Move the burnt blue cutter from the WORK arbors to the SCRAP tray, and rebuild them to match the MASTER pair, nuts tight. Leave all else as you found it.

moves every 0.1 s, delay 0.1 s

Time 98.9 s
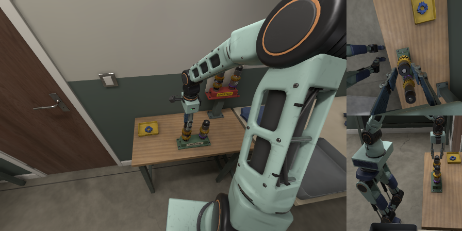C546 R516634363501600500459501591046e545511298

R500500500500441500500
R500500500500442500500
R500501500500449499460e518507504
R500500500500490500460
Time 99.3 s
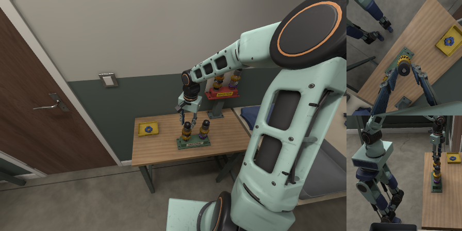C546 R516634363501600500407500538046e550513299

R500500500500534501460
R499499500501555500465
R500499500501560500500
R500499500500559501500
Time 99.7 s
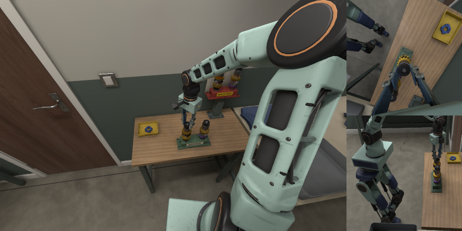C546 R517634363501600500443501582035e547512299

R500499500500559501500
R500499500501559500500
R500499500501558500500
R500499499501559500500
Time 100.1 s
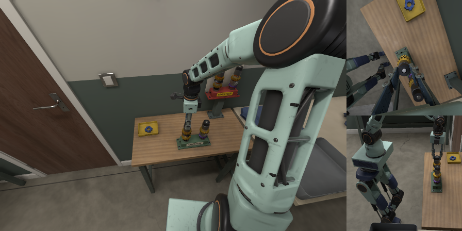C546 R517634363500600499517501599035e542511298

R500499499501558500500
R500499499500559500500
R500499499500558500500
R500499499500558500500
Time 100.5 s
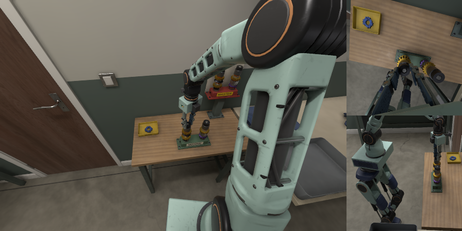C546 R517634363500600499586501550035e536509296

R500499499500559500500
R500499499500559500500
R500499499500559501500
R499499499500558501500
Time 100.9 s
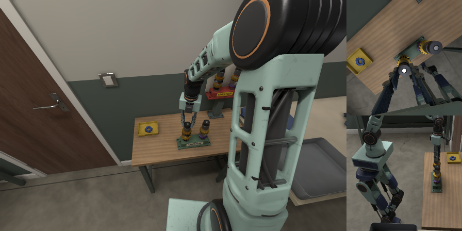C546 R517634363500600500594500466035e531509295

R499499499500559500500
R499499500500559500500
R499499500501558501500
R499499500501559501500
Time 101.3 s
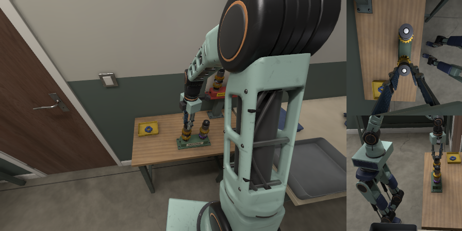C546 R517634363500600500534500406035e526509295

R499499500501559500500
R499499500500559500500
R499499500500559500500
R499499500501559500500
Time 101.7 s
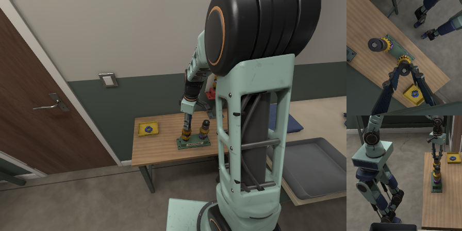C546 R517634363500600500449500414035e521509294

R499499500501555501500
R499499500501535500500
R499499500500512500500
hold
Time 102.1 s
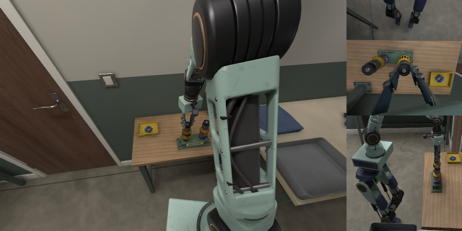C546 R517634363500600501408501461035e516510293

hold
R499499500500476500511
R499499500500453500500
R500499500500443500500
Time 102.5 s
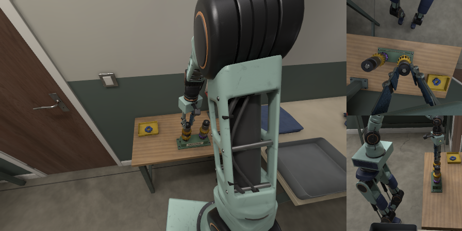C546 R516634363500600501419500441039e517509293

R501500500500443499500
R501500500500444499500
R500500499500444500500
R500500500499445500500
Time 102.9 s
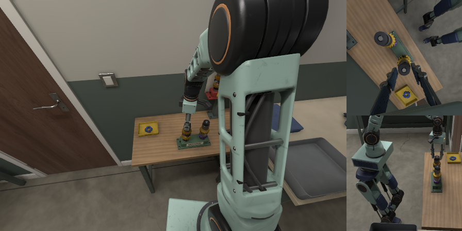C546 R517634363500600501490501400046e522509294

R500500500499444499500
R500500500500444499500
R500500500500444500500
R501500500500444500500
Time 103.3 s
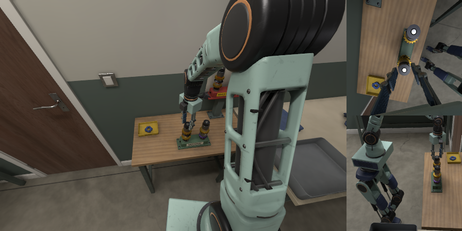C546 R517634363500600500568500426046e527509295

R500501500500445500500
R500500500500444500500
R500500500499444499500e514501503
R500500500499444499500
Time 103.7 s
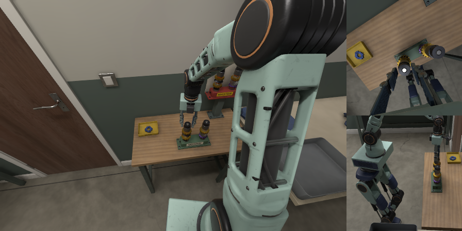C546 R517634363499600500600501501046e531509295

R500500500500444500500
R500500500500444500500
R500500500500445500500
R500500500499445500500
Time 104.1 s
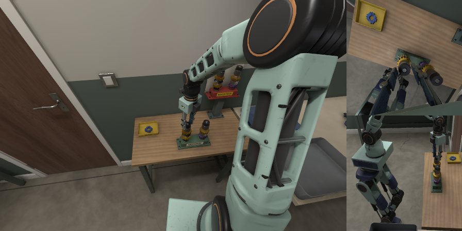C546 R516634363500600500566500575046e537510297

R500500500500444499500
R500500500500444499500
R500500500500444500500
R500500501500444500500
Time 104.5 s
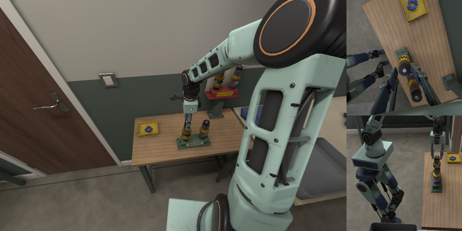C546 R517634363501600500489500599046e542510298

R500501500500452500460
R500501500500492500460
R500500500500533500460
R500499500500554500463
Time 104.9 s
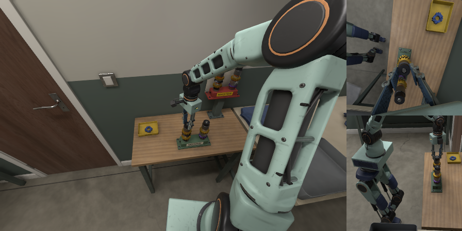C546 R517634363500600500463500593035e544511298

R499499500500558500500
R499499500500558500500
R499499500500558501500
R500499499501558501500
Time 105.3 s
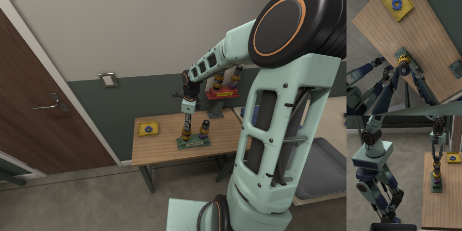C546 R517634363500600499548501588034e538510297

R500499499500557500500
R500499499500558500500
R500499499500558500500
R500499500500558501500
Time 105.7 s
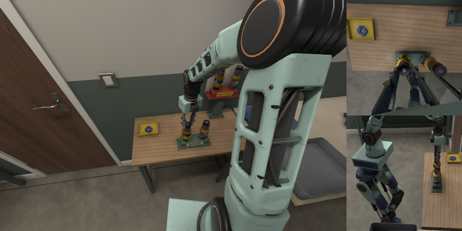C546 R517634363500600499595500531034e534509296

R500499500500557501500
R500499500500559501500
R500499500501558501500
R500498500501552500500
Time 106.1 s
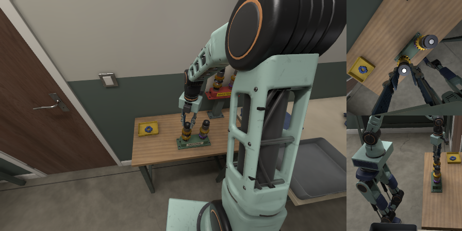C546 R517634363500600499586500449034e529509296

R500498500501548500500
R500498500501545501500
R500498500501544501500
R500498500501545500500
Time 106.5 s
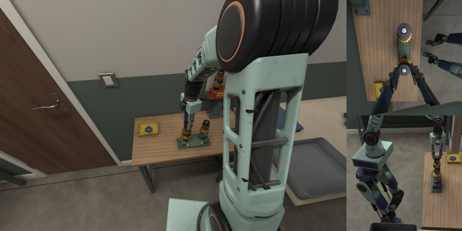C546 R517634363499600500524500403034e524509294

R500498500501543500500
R500498500501534500500
R500500500500497500500
hold
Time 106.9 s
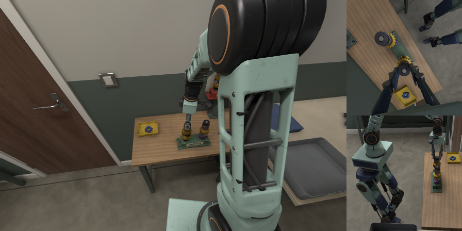C546 R517634363500600500489500401035e522509294

hold
hold
hold
R500500500500499500517
hold
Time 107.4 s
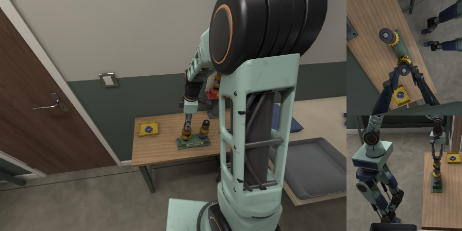C546 R517634363500600500496500400034e523509295

R500500500500500500500
hold
hold
R500493499
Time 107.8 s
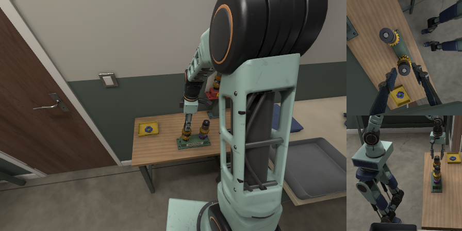C546 R517634363500600500496500400051e523509294

R500484499
R501469498
R501458496
R502454486
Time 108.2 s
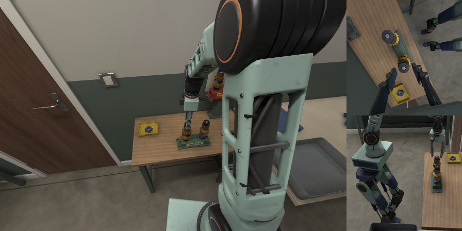C546 R517625363500600500496500400051e524505287

R504458476
R504469475
R503482480
R501492489
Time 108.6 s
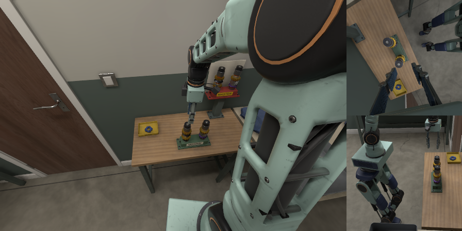C546 R518610355499600501496501400051e528501276

R500498496
hold
hold
hold
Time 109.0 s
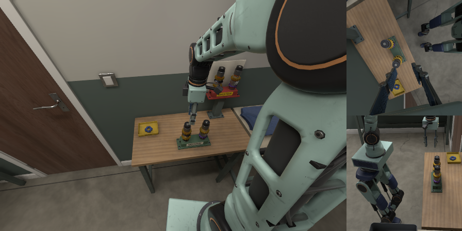C546 R518608352500600500496500400051e529500272

hold
hold
hold
hold
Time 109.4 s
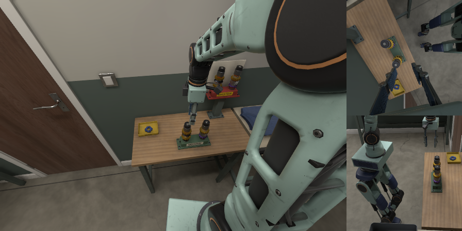C546 R518608352500600500496500400051e529500272

hold
hold
hold
hold
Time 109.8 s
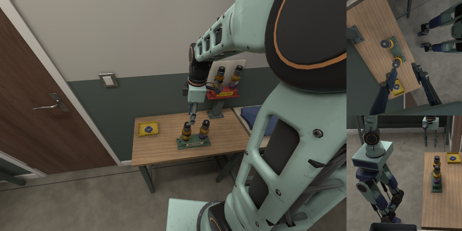C546 R518608352500600500496500400051e529500272

done
